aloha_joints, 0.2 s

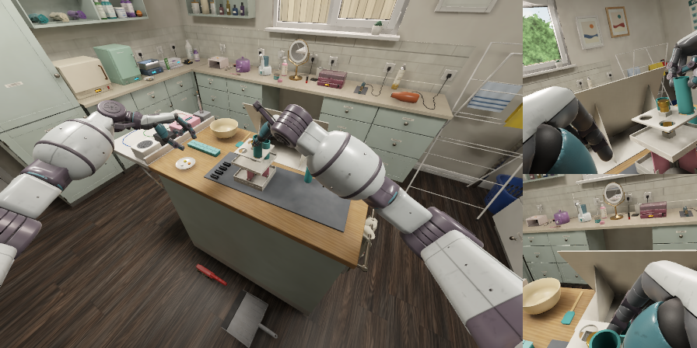R joints 61 29 -50 112 23 -80 98, 751 10 252, 31 56 -77, 89 -46 3, 16, tips 21 33 153, 23 83 155, 9 56 78. L joints 66 47 -43 65 121 -68 -48, 802 310 213, -4 -56 -83, -60 68 -43, 27, tips 21 -25 153, 23 -91 155, 8 -54 93. Torso joints 553. Base. Head 0 43. Camera 132 0 649, 73 0 -68, 0 -100 0
[1.150, 0.813, -0.749, 1.131, 2.112, -1.193, -0.829, 0.23, 0.021, -0.025, 0.153, 0.023, -0.091, 0.155, 0.008, -0.054, 0.093, 1.067, 0.511, -0.869, 1.953, 0.398, -1.392, 1.715, 0.14, 0.021, 0.033, 0.153, 0.023, 0.083, 0.155, 0.009, 0.056, 0.078, 0.553, 0.000, 0.000, 0.000, 0.003, 0.750]

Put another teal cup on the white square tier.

[1.150, 0.813, -0.749, 1.132, 2.112, -1.193, -0.829, 0.23, 0.021, -0.025, 0.153, 0.022, -0.091, 0.155, 0.008, -0.054, 0.092, 1.059, 0.511, -0.870, 1.951, 0.392, -1.385, 1.716, 0.01, 0.022, 0.043, 0.150, 0.025, 0.072, 0.152, 0.009, 0.056, 0.078, 0.553, 0.000, 0.000, 0.000, 0.003, 0.750]
